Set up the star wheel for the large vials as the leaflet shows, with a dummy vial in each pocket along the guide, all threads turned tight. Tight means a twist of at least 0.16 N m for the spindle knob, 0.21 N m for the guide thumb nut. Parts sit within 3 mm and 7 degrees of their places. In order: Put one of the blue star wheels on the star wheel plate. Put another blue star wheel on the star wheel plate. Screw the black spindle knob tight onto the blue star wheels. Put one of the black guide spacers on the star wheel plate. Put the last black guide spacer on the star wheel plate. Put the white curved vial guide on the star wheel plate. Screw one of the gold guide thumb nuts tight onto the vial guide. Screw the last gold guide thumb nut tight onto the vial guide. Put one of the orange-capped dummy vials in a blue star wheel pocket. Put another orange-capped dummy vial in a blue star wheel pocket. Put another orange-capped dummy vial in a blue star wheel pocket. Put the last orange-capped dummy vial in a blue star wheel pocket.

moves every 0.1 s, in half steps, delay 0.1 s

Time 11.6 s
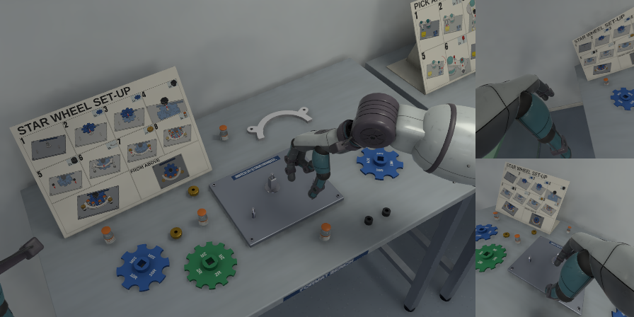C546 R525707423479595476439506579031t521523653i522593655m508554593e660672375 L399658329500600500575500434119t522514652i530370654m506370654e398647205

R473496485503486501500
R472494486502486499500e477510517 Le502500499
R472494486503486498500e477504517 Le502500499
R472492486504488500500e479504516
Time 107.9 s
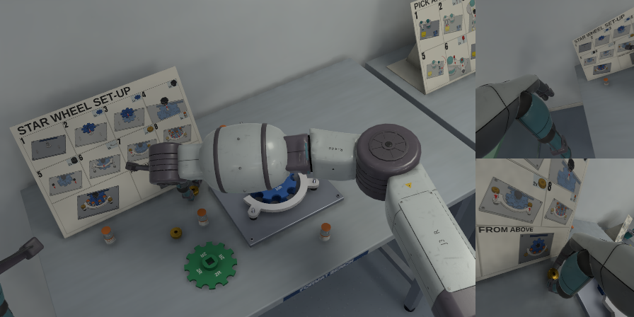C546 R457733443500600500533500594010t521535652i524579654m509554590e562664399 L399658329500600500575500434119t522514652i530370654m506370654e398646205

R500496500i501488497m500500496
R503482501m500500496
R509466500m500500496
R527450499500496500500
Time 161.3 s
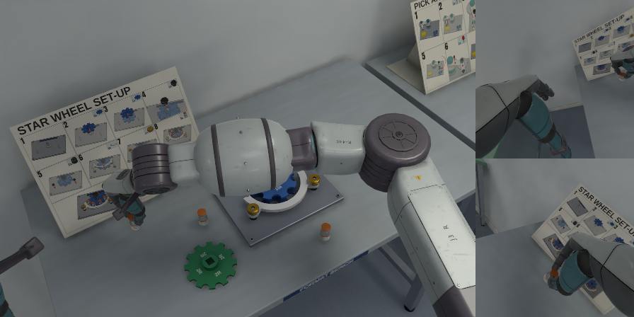C546 R429712409500600501426499567005t521540653i524576655m509555579e563657398 L400658329500600500575500433119t522514652i530370654m506370654e398647206

R603484505499518498500
R604484506499520498500e589490503
R606488510499520498500e587492500
R605490513498520497500e590500498
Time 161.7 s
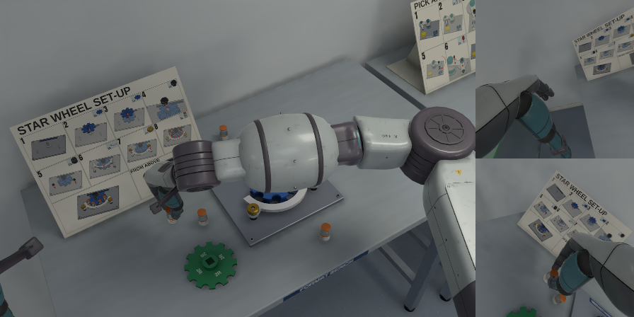C546 R452708410499600501436499577005t521540653i524576655m509555579e583656400 L399658329500600500575500433119t522514652i530370654m506370654e398647205

R604492518498520497500e587508495
R604494522499520498500e586506491
R602498528499520498500
R602498531499520498500
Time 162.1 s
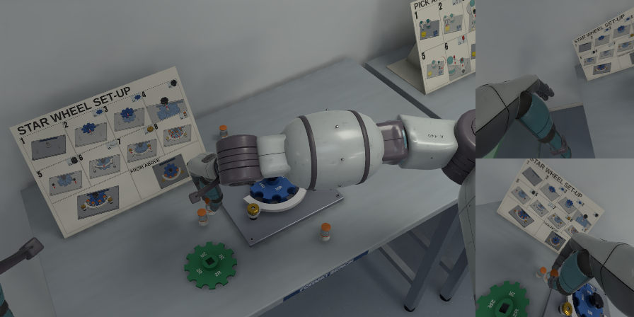C546 R475706414499600501448499586005t521540653i524576655m509555579e603657398 L399658329500600500575500434119t522514652i530370654m506370654e398647206

R601504533498522497500
R599506539498522497500e576512481
R597508542499522498500
R595506543499522498500
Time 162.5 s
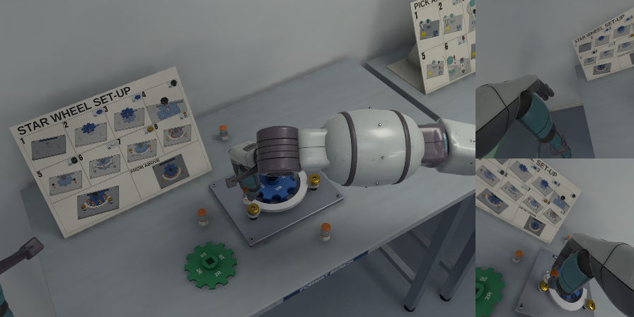C546 R496707422500600500463500593005t521540653i524576655m509555579e621660395 L399658329500600500575500434119t522514652i530370654m506370654e398647205

R589508540499522498500
R580510538499522498500
R565512530501516497500
R550512525501510497500
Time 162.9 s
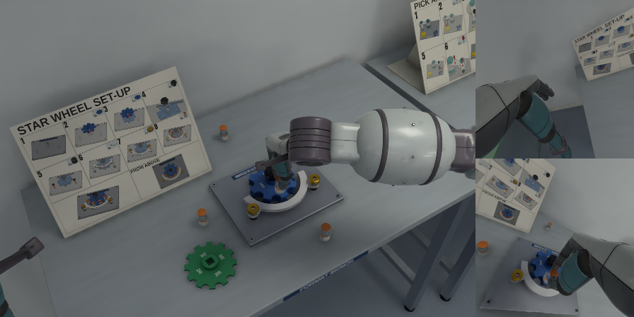C546 R515709431500600499478501598005t521540653i524576655m509555579e635665390 L400658329500600500575500434119t522514652i530370654m506370654e398647206

R532512517
R519514510
R508512502
R503508501
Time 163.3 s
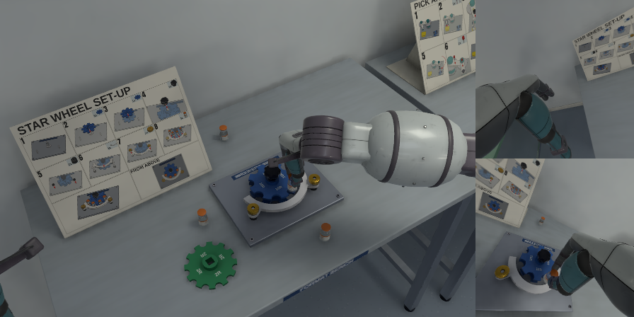C546 R522712434501600500481501598005t521540653i524576655m509555579e641667387 L400658329500600500575500434119t522514652i530370654m506370654e398647206

hold
hold
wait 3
R500502500501500502500
R499504498
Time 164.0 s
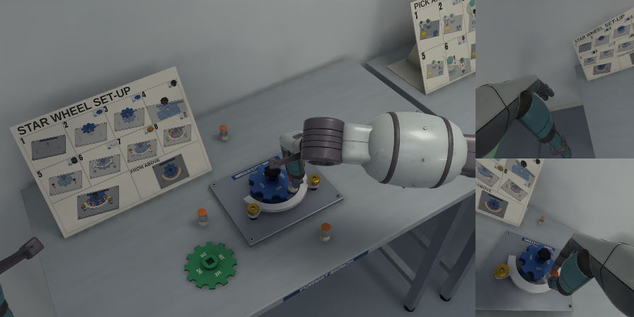C546 R522712434501600500481500598005t521540653i524576655m509555579e641668387 L399658329500600500575500434119t522514652i530370654m506370654e398647206

R500506500503500501500
R500508500
R500508500
R500508500
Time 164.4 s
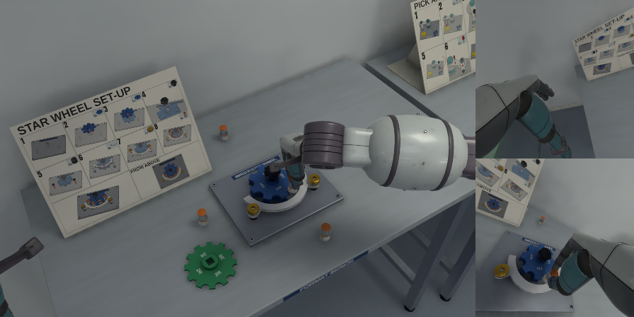C546 R522714434500600501481499598005t521540653i524576655m509555579e642668387 L399658329500600500575500434119t522514652i530370654m506370654e398647206

R498506501
R495504503
R495504503
R498506501
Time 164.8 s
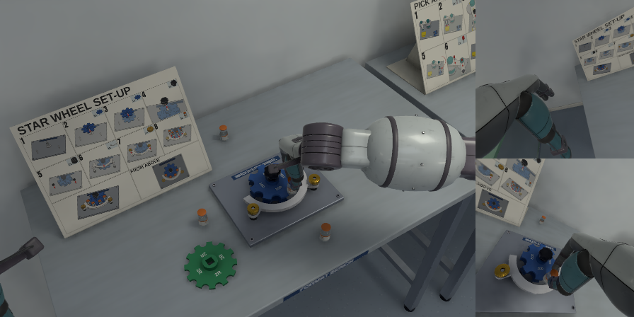C546 R521715434500600501481499598005t521540653i524576655m509555579e641668387 L400658329500600500575500434119t522514652i530370654m506370654e398647206

R501508502e503496496
R501510502e501496497
R500510500e502500499
R500510500e502502499
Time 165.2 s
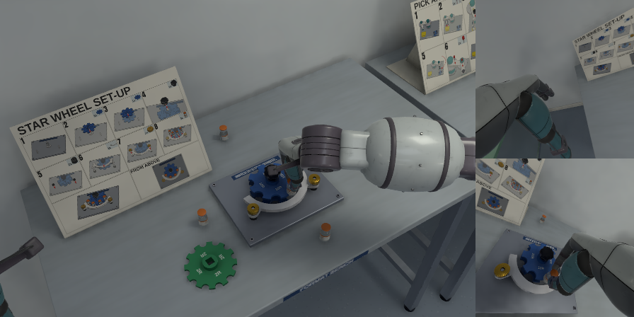C546 R521717434500600501481499598005t521540653i524576655m509555579e641668387 L400658329500600500575500434119t522514652i530370654m506370654e398646205

R500510500
R500510500
R500510500
R500510500
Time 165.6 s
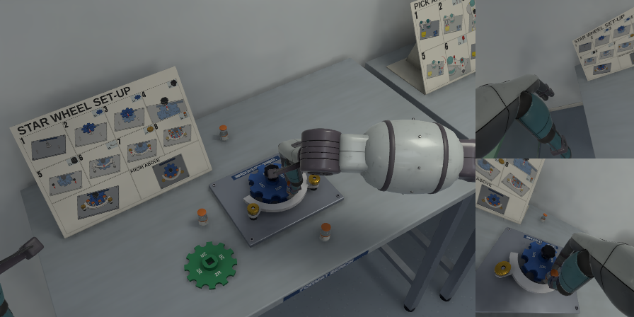C546 R521719434500600501481499598005t521540653i524576655m509555579e641668387 L399658329500600500575500434119t522514652i530370654m506370654e398647206

R500510500
R502514499
R500500500
hold
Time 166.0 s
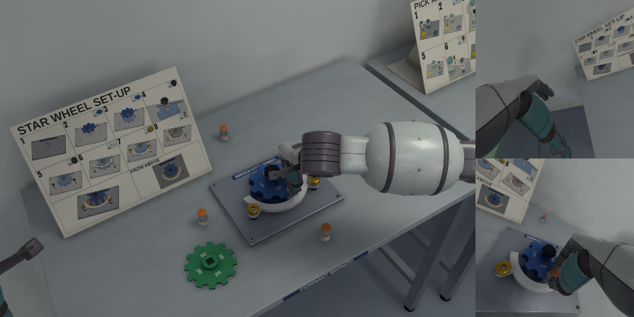C546 R521720434500600501481499598005t521540653i524576654m509555579e641669387 L400658329500600500575500434119t522514652i530370654m506370654e398647206

R499502503500500500500
hold
hold
R500502500
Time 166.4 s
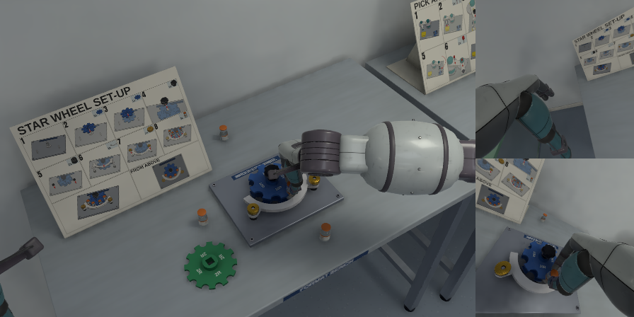C546 R521719434500600501481499598005t521540653i524576655m509555579e641669387 L400658329500600500575500434119t522514652i530370654m506370654e398647206

hold
R500504500
hold
R500506500
hold
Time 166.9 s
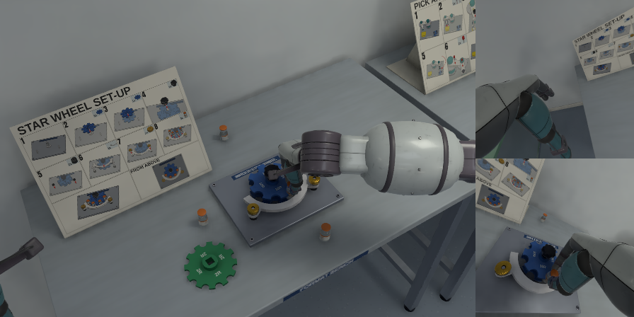C546 R521720434500600502481498598005t521540653i524576655m509555579e641669387 L400658329500600500575500434119t522514652i530370654m506370654e398647206

R501504502
R501502502
hold
R502502499
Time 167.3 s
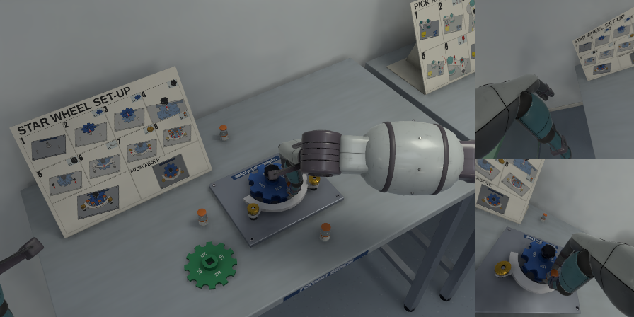C546 R521719434500600502481498598005t521540653i524576655m509555579e641669387 L399658329500600500575500434119t522514652i530370654m506370654e398647206

R499498498
R497500499
R497504499
R500506500
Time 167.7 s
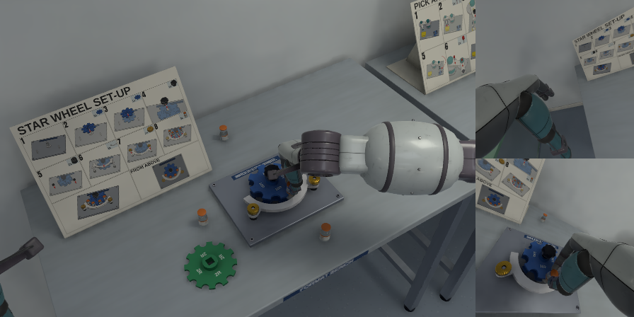C546 R521719434500600501481499598005t521540653i524576655m509555579e641669387 L399658329500600500575500434119t522514652i530370654m506370654e398647206

R500506500
R500504500
R500504500
R500504500
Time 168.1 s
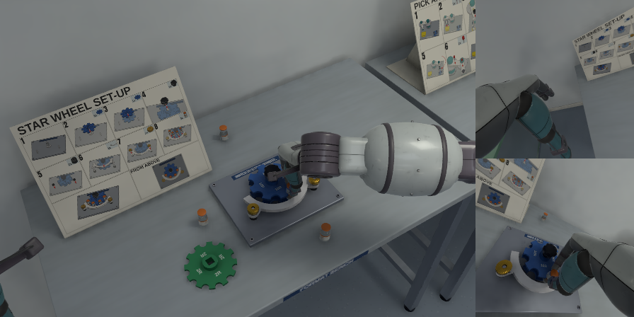C546 R521721434500600501481499598005t521540653i524576655m509555579e641669387 L399658329500600500575500434119t522514652i530370654m506370654e398647206

R500506500
R500506500
R500506500t503515496m500501499
R500506500
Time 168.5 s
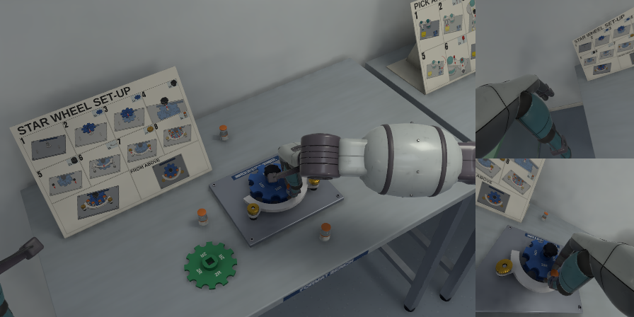C546 R521722434500600501481499598005t521540653i524576655m509555579e641669387 L400658329500600500575500434119t522514652i530370654m506370654e398647206

R500508500
hold
hold
R500506500497500499500
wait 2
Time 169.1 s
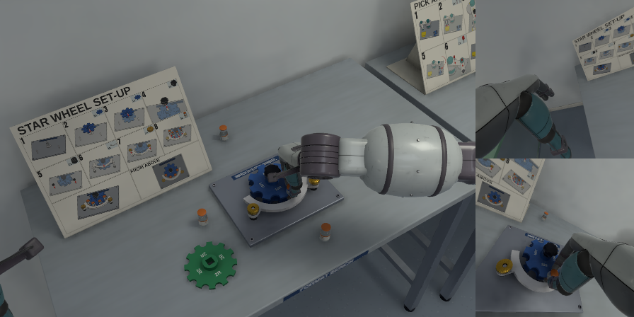C546 R521722434500600501481499598005t522540653i524576655m509556578e641669387 L400658329500600500575500434119t522514652i530370654m506370654e398647206

R500500500
hold
hold
hold
hold
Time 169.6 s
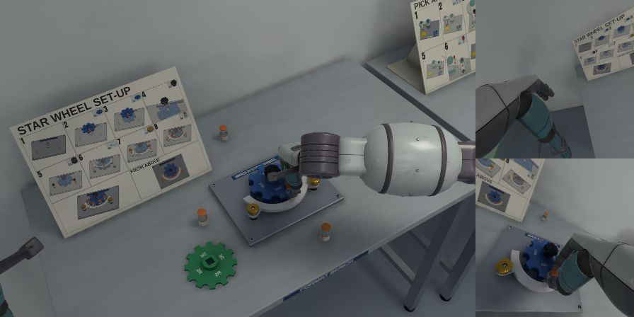C546 R521721434500600500481500598005t522540653i524576655m509556578e641669387 L399658329500600500575500434119t522514652i530370654m506370654e398647206

Rt501511497i501490497
R500500500t500503499i500497499
R500498500t500499500i500501500
hold
R500496500t500499500
R500494500t500499500i500501500
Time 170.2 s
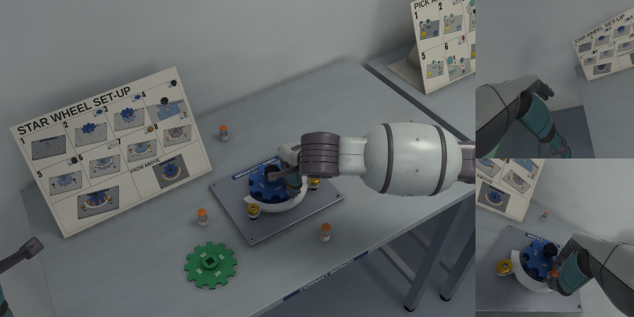C546 R521721434500600500481500598008t522539653i523578655m509556578e641669387 L399658329500600500575500434119t522514652i530370654m506370654e398647206

R504484495t500497500i499503500
R511472487500498500500t500494500i499506500m500499505
R523466471500490500500m500499507
R534468454500482500500m500500507
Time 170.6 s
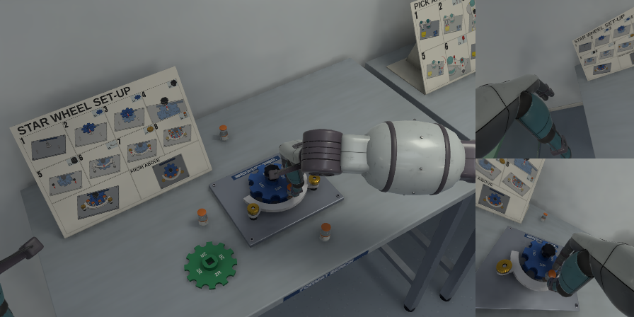C546 R522718433500600500480500598012t522535653i523581655m509556579e642669386 L399658329500600500575500434119t522514652i530370654m506370654e398647206

R549476436500474500500t500499500m499501506
R558482427498468501500m499501505
R558488427498466501500m500500503
R553492434497468499500m500500503
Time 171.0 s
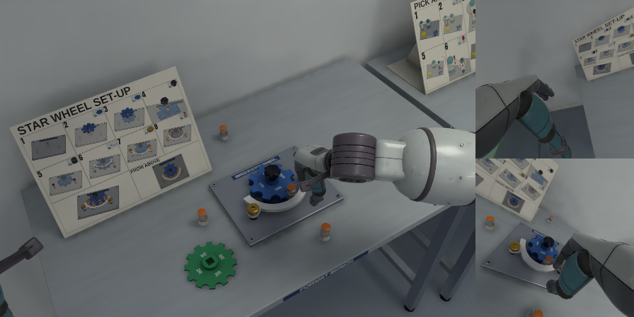C546 R532712420500600501463499593017t522532653i523584655m508556588e656672378 L399658329500600500575500433119t522514652i530370654m506370654e398647206

R542500447497474499500
R531506460497484499500m500500502e540522462
R519512473497492499500m500500502e523518476
R510514485m500499502
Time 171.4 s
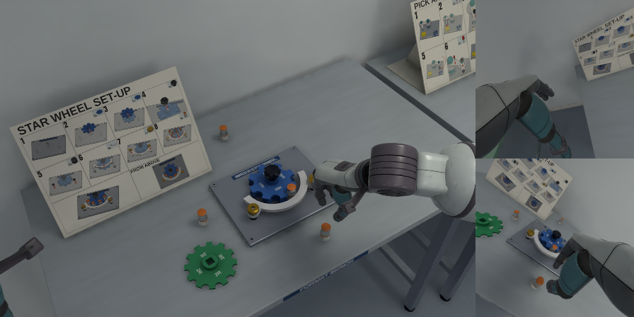C546 R541711408500600501446499584017t522532653i523584655m509555591e669677367 L400658329500600500575500434119t522514652i530370654m506370654e398647206

R503510494498500501500
hold
hold
R501500502
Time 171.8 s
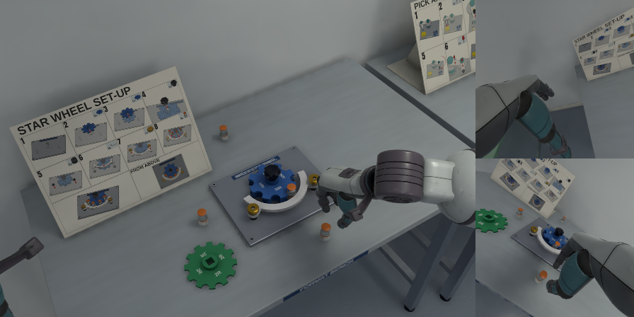C546 R542714406500600500445500584017t522532653i523584655m509555593e671678365 L399658329500600500575500434119t522514652i530370654m506370654e398647206

hold
hold
hold
R492514498
R485528497
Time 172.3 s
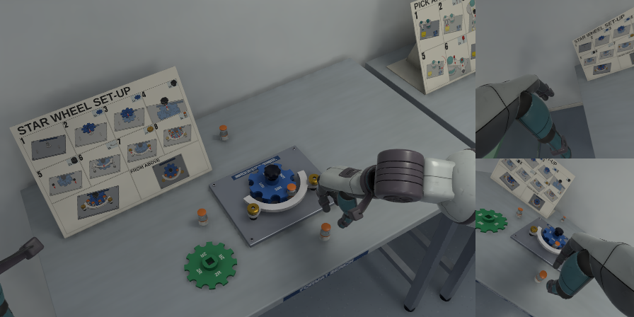C546 R543714406500600500445500584017t522532653i523584655m509554593e671678365 L399658329500600500575500434119t522514652i530370654m506370654e398647206

R483536498
R486538499
R493532499
R497522499t500502500i500498500
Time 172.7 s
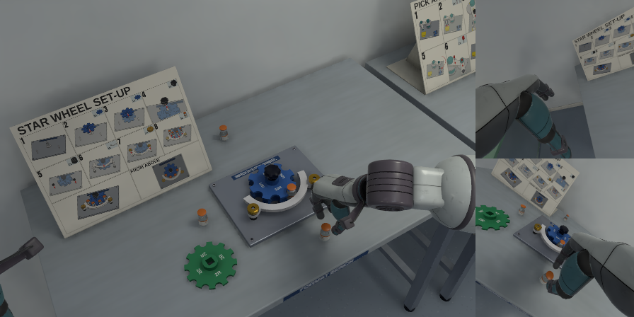C546 R539721405500600500445500584017t522532653i523584655m509554593e669678367 L399658329500600500575500434119t522514652i530370654m506370654e398647206

R500510500t500505500i501495500
R500504500i501495500
R500504500t500504500i501495500
Rt499504500i500495500
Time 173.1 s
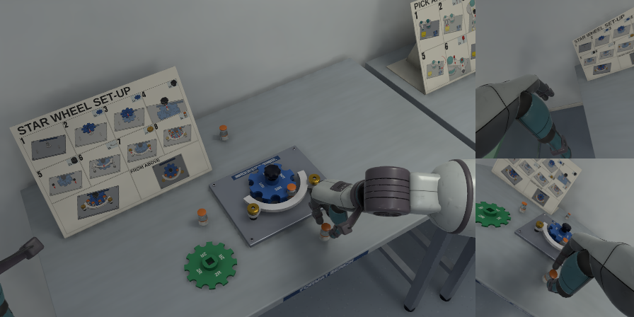C546 R539724405500600500445500584011t522536653i523580655m509554592e669678367 L400658329500600500575500434119t522514652i530370654m506370654e398647206

Ri500495500
Rt500499500i500499500
Rt501505498i501494498m500500499
Rt502511497i502489497m500499496
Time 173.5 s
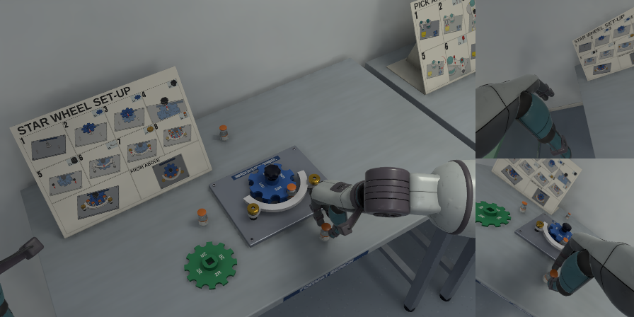C546 R539724405500600500445500584008t521538653i523577655m509554592e669678367 L399658329500600500575500434119t522514652i530370654m506370654e398647206

Rt502516495i502486495
Rt502515496m500500496
Ri502486495m500500496
Ri502486496m500500496
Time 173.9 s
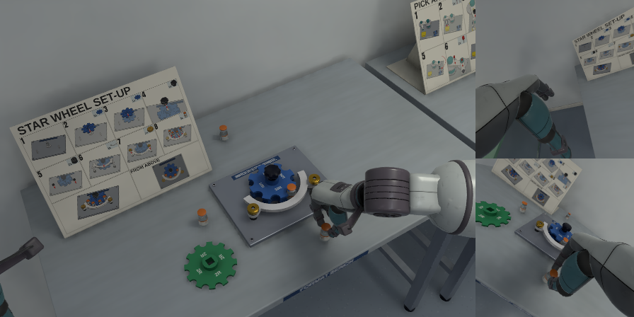C546 R539724405500600500445500584005t521539653i524575654m509554589e669678367 L399658329500600500575500434119t522514652i530370654m506370654e398647206

Rm500500496
Rt502515496m500500496
R498498501
R497484502m500500496
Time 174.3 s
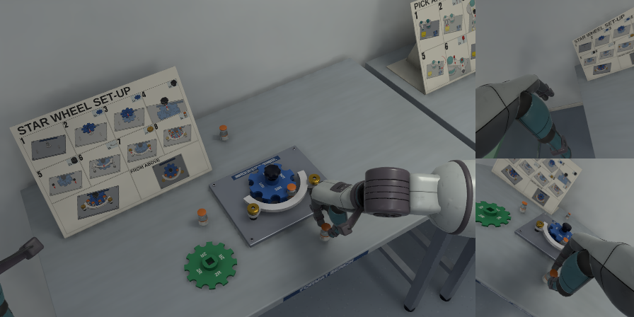C546 R539724405500600500445500584005t521539653i524575655m509554583e669678367 L399658329500600500575500434119t522514652i530370654m506370654e398647206

R490468508
R473456522500494500500
R454454537500488500500m500502498
R437462551500482500500
